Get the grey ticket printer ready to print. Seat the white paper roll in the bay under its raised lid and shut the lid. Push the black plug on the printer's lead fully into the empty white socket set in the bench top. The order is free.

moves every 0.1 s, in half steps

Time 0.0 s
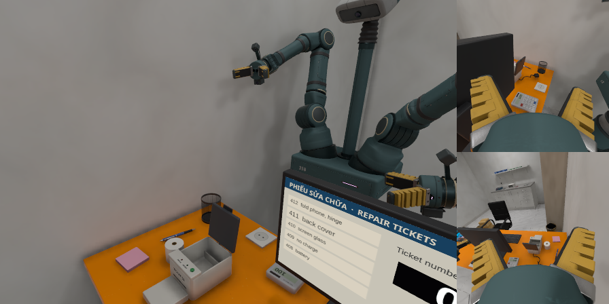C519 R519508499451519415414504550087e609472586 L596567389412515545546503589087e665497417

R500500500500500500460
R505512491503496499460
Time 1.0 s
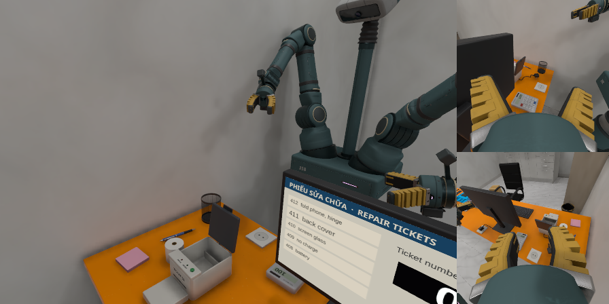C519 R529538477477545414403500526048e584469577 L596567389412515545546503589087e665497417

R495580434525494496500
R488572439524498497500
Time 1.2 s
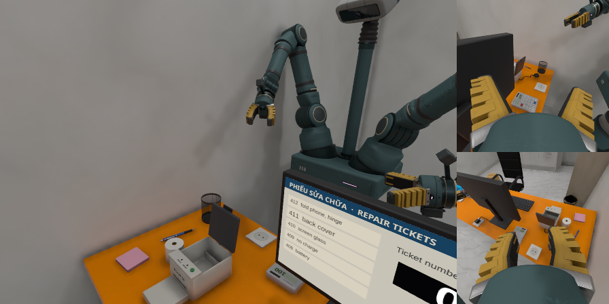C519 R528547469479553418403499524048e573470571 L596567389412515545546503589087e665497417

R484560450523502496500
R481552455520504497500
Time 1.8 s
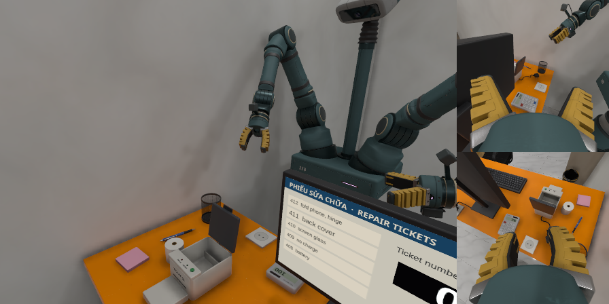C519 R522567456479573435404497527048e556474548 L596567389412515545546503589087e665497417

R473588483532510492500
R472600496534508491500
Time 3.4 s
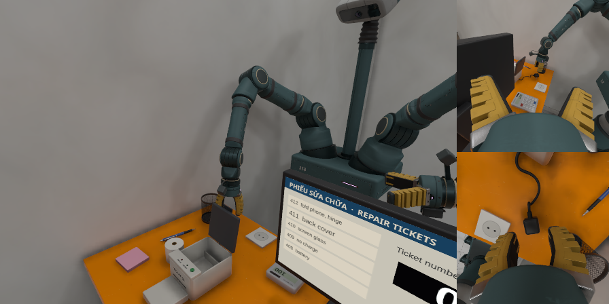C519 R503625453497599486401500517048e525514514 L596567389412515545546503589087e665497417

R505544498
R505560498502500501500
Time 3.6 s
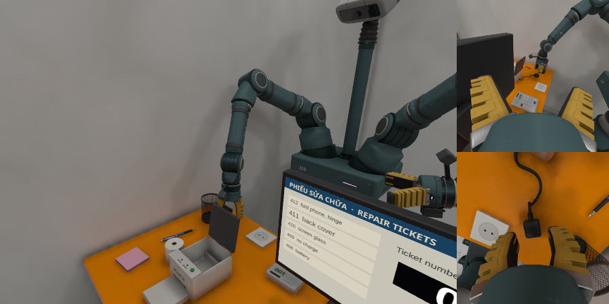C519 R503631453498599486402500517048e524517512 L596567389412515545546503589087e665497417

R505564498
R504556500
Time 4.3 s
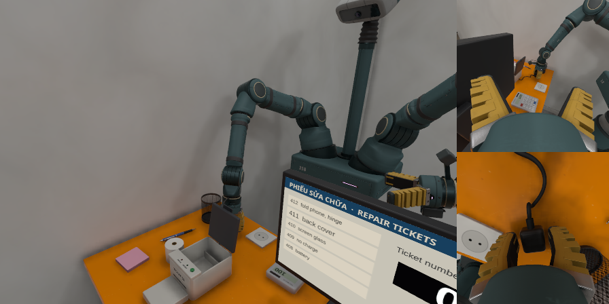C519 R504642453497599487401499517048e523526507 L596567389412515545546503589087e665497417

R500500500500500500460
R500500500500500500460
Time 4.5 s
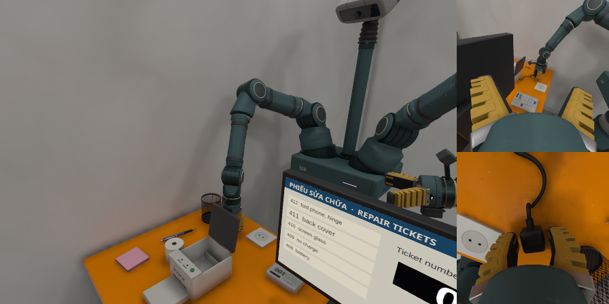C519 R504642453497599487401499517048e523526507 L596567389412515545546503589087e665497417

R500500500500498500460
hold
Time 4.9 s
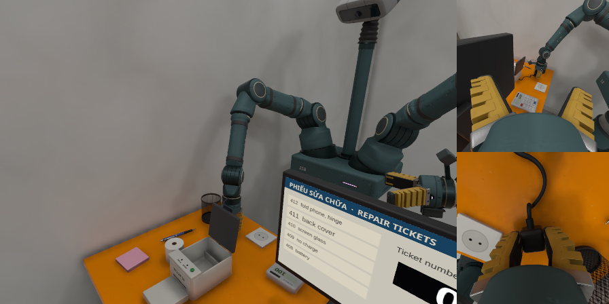C519 R504642453497599487401499516033e523526508 L596567389412515545546503589087e665497417

hold
hold
R507484499500508500500
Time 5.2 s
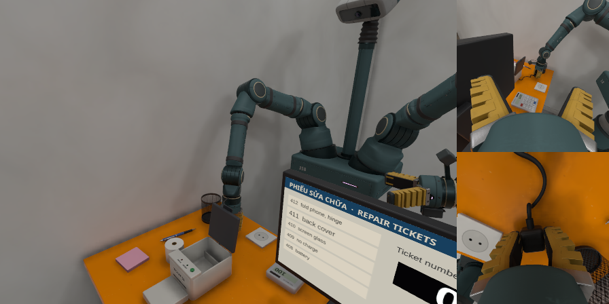C519 R504642453497599487401499516033e523526508 L596567389412515545546503589087e665497417

R520468497500516500500
R543470492500528500500
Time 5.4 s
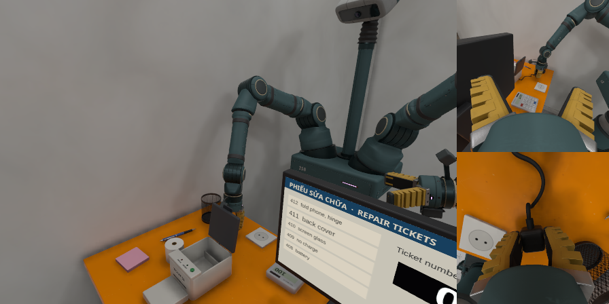C519 R506638453496599487403499522033e525522507 L596568389412515545546503589087e665497417

R565486490500540500500
R576494489500548500500
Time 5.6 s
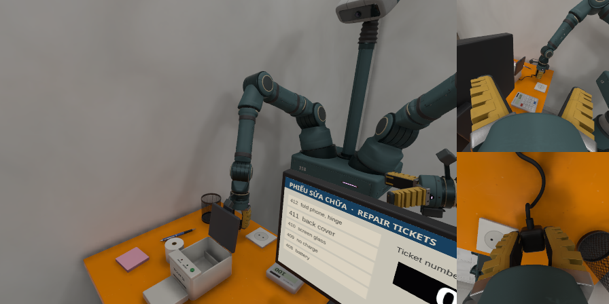C519 R513637452495599487407500537033e531518502 L596567389412515545546503589087e665497417

R579496489500548500500e569470444
R576498489500544500500e565478451
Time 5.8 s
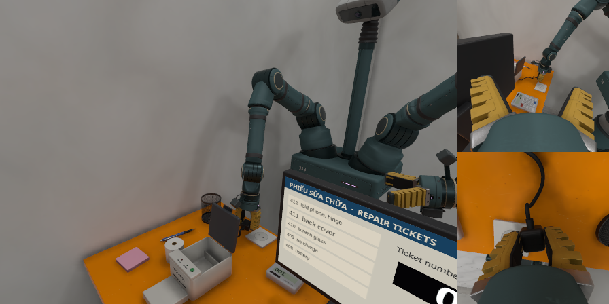C519 R521636450492599489415500553033e538514495 L596568389412515545546503589087e665497417

R568500492500540500500e563484457
R549508493500532500500
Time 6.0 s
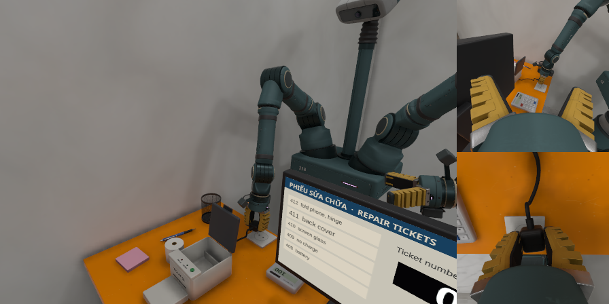C519 R529636449491599490424500565033e545513491 L596568389412515545546503589087e665497417

R531512497500522500500
R515510501
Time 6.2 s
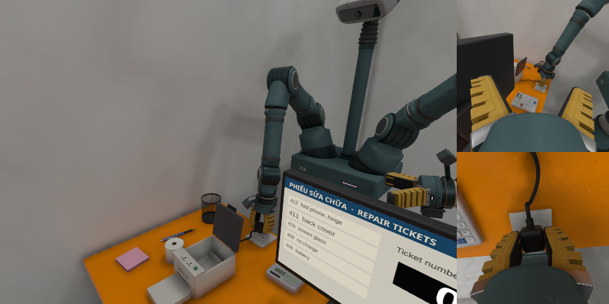C519 R532638449490599491430499571033e549513487 L596568389412515545546503589087e665497417

R504504500500504500500
R502500501
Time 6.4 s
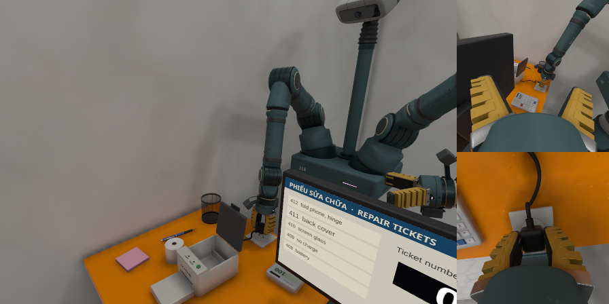C519 R533638449489599491431499572033e550513486 L596567389412515545546503589087e665497417

hold
hold
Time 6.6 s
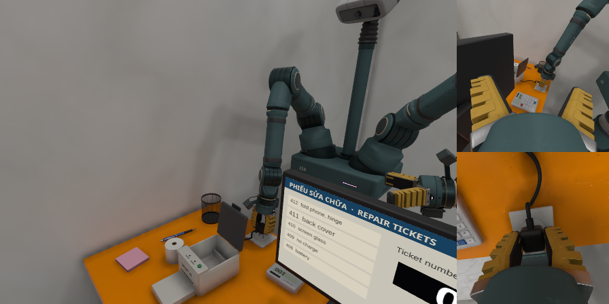C519 R533638449489599491431499573033e550513486 L596567389412515545546503589087e665497417

hold
hold
R498504499
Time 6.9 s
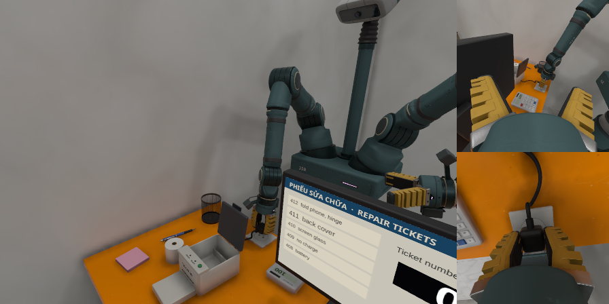C519 R533638449489599491431499573033e550513486 L596567389412515545546503589087e665497417

R496508498501500498500
R498510499
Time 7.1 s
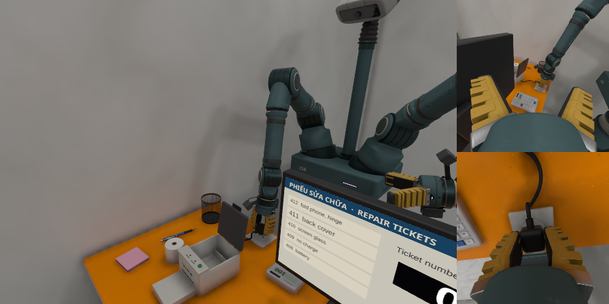C519 R533639448490599491431500573033e549514486 L596567389412515545546503589087e665497417

R499510502
R500514500 L500500500
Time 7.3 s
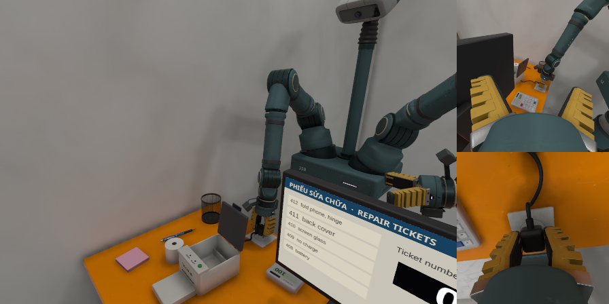C519 R533640449490599491431500573033e549515486 L596567389412515545546503589087e665497417

R498516499
R498518499
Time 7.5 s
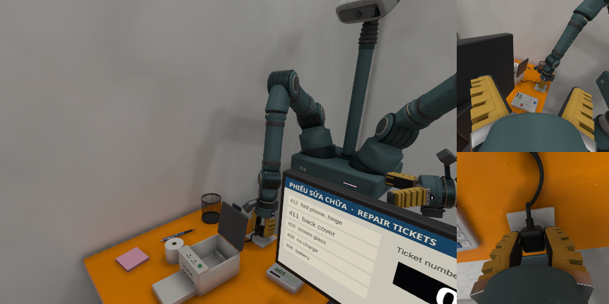C519 R533642449490599491431500573033e549516485 L596567389412515545546503589087e665497417

R498520499
R498520499
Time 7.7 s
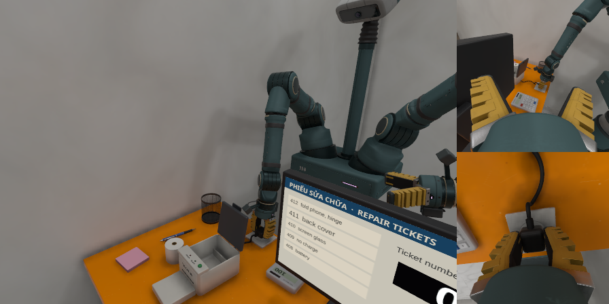C519 R533643449490599491431500573034e548517485 L596567389412515545546503589087e665497417

R498524499
hold
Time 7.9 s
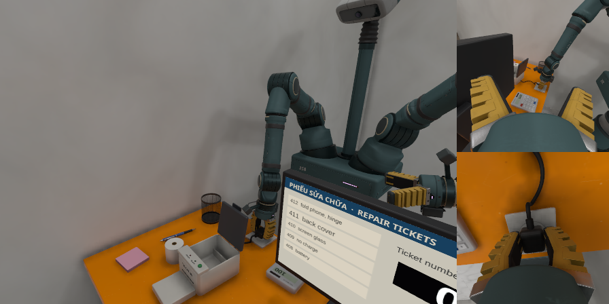C519 R533644449490599491431500573034e548518484 L596567389412515545546503589087e665497417

R498518499
hold
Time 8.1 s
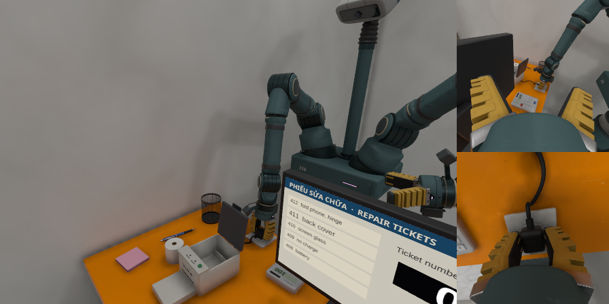C519 R533644449490599491431500573034e548518484 L596567389412515545546503589087e665497417

hold
R500508500500500500537
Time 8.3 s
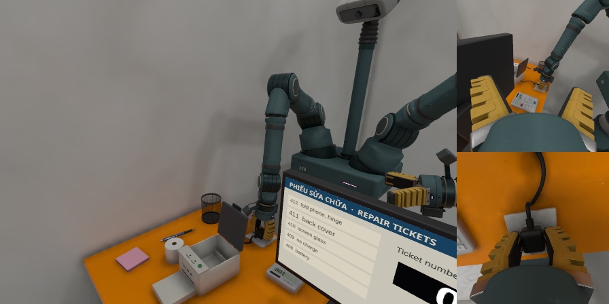C519 R533644449490599491431500573034e548518484 L596567389412515545546503589087e665497417

R502500501
hold
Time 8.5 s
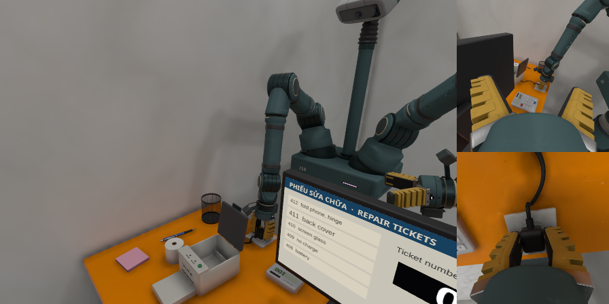C519 R533644449490599491431500573033e549518484 L596568389412515545546503589087e665497417

hold
hold
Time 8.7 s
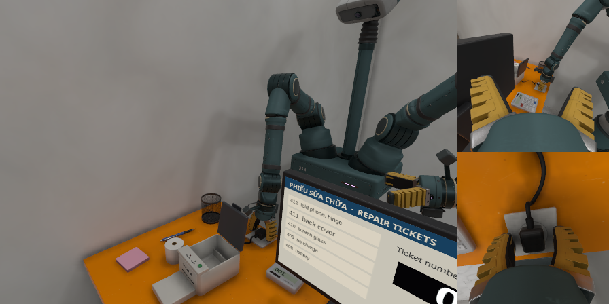C519 R533644449490599491431500573069e549518484 L596567389412515545546503589087e665497417

R500494500
R498474499
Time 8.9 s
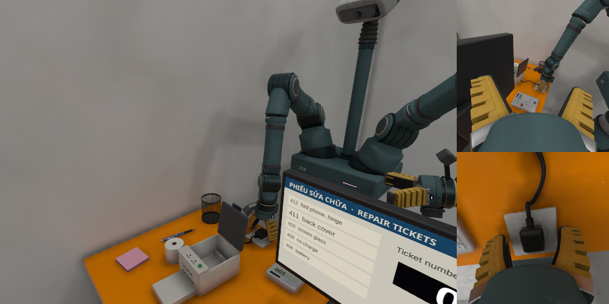C519 R533644449490599491431500573070e549518484 L596567389412515545546503589087e665497417

R494452499497500501500
R468442501491496504500
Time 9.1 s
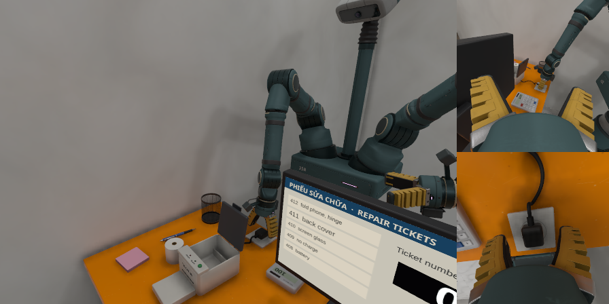C519 R532639449490599490431500573070e549514487 L596567389412515545546503589087e665497417

R441442500485490510500
R416452499479486514500
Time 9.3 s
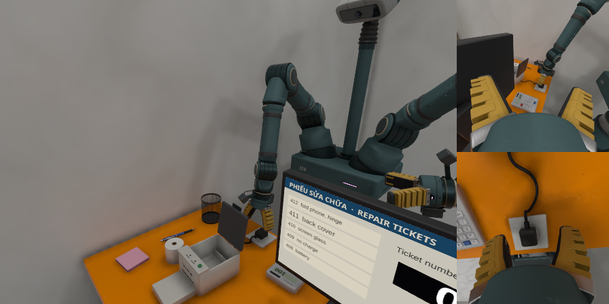C519 R528634449488598486430501571070e547509491 L596567389412515545546503589087e665497417

R402466499475484516500
R397476501475484516500
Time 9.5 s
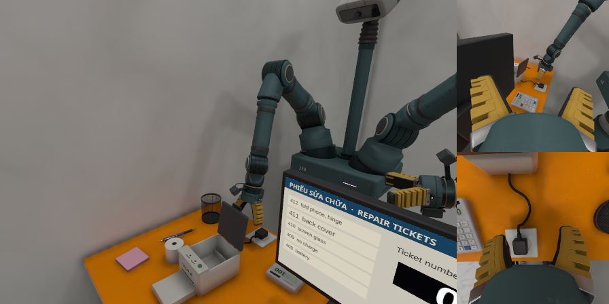C519 R516629449482595475425503566070e544507496 L596567389412515545546503589087e665497417

R394478499473482517500
R395484500473482517500
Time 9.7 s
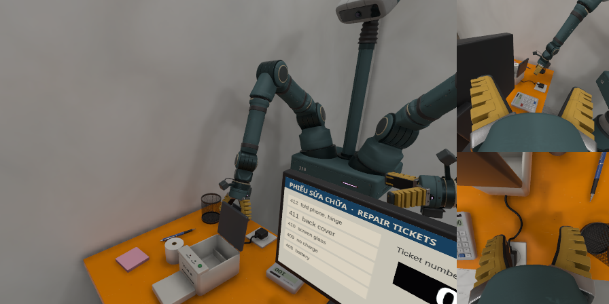C519 R504626449479591465420505560070e539508500 L596567389412515545546503589087e665497417

R396488498473484517500
R398492490473484517500
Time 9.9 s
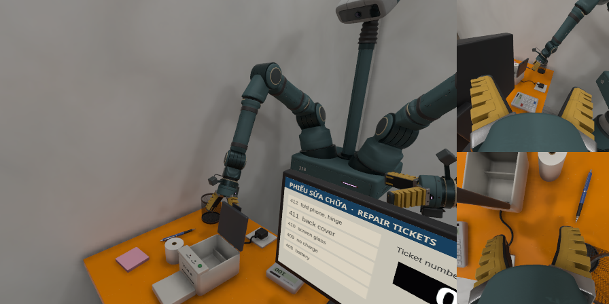C519 R493625449476586454416505554070e534510504 L596567389412515545546503589087e665497417

R399496481473482517500e443546537
R407498462473482517500e446558527
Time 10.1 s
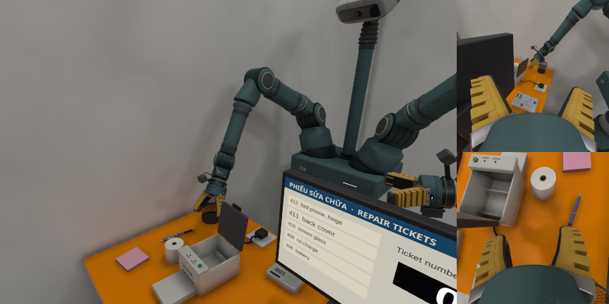C519 R482624447474579444412505548070e528516508 L596567389412515545546503589087e665497417

R416500445473484517500e458568511
R426502432474484518500
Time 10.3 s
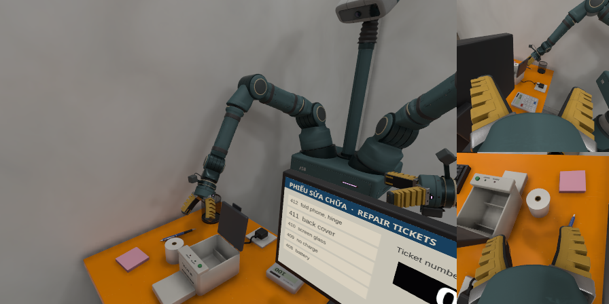C519 R473624441473571435409504542070e523523510 L596567389412515545546503589087e665497417

R436502430475486516500
R453500445480488512500
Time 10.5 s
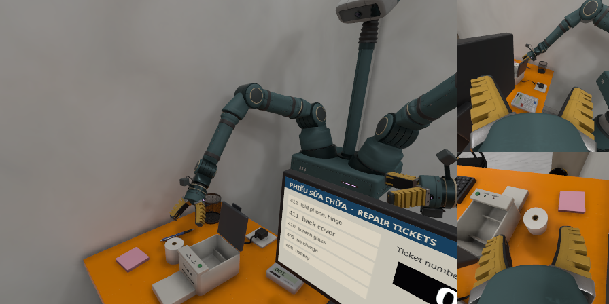C519 R465624434473563428407501536070e520531509 L596568389412515545546503589087e665497417

R468502462486492508500
R485500478
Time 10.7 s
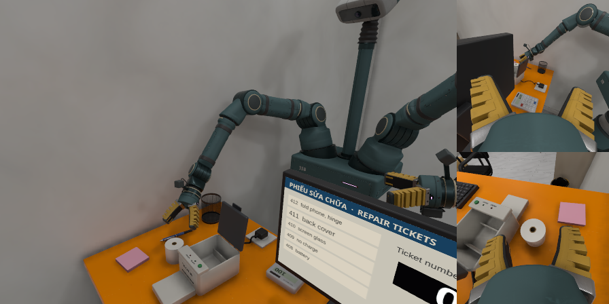C519 R461624430473559424406500533070e519536508 L596567389412515545546503589087e665497417

hold
hold
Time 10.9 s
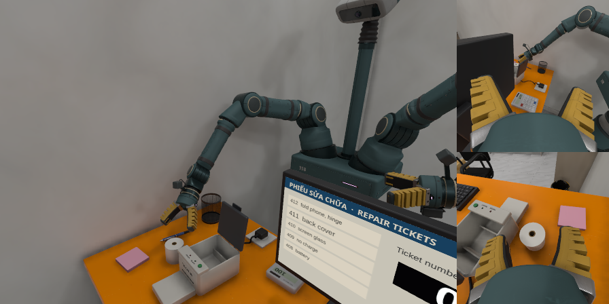C519 R461624429473558423406500533070e519537508 L596567389412515545546503589087e665497417

hold
R499518490
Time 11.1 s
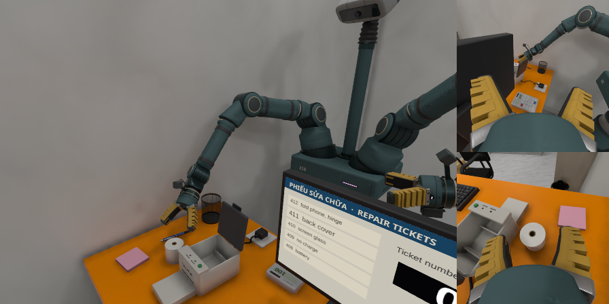C519 R461624429473558423406500533070e519537508 L596567389412515545546503589087e665497417

R496534482500498500500
R496548477
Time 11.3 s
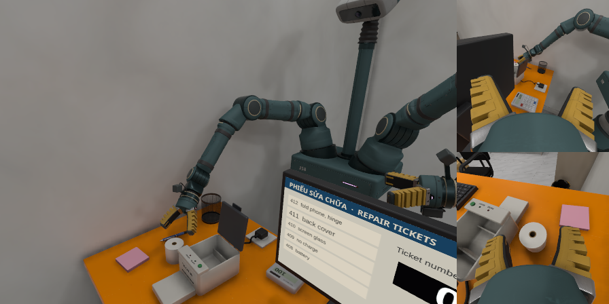C519 R460628427474558423405500532070e519542506 L596567389412515545546503589087e665497417

R495552477
R496556475
